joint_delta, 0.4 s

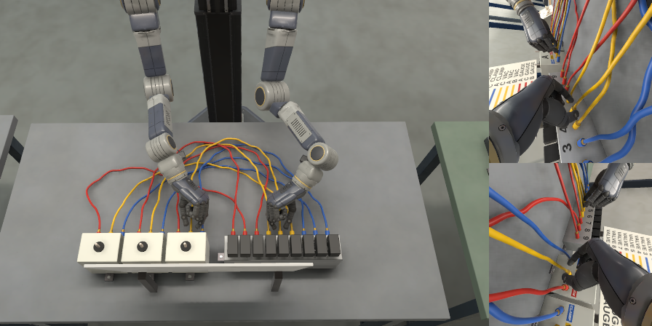R joints -8 28 -2 77 26 -49 -88, 658 -64 58, 74 -16 -66, 25 97 4, 9, tips 15 29 124, 15 64 125, 6 43 72, -10 40 66, -21 39 59. L joints -7 40 34 66 32 -79 -126, 665 190 58, 70 1 -71, -5 100 -4, 9, tips 15 -30 124, 15 -64 125, 7 -44 73, -10 -40 65, -22 -40 58. Torso joints 608. Base. Camera 1076 81 1202, -47 1 -88, 1 100 0

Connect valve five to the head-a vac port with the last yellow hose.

R501506500528490468517499t500501500i500499500m500500502r500500500l500500500 L496498496540497472526499t500500500i500500500m500500501r500500500l500500502 B500500500
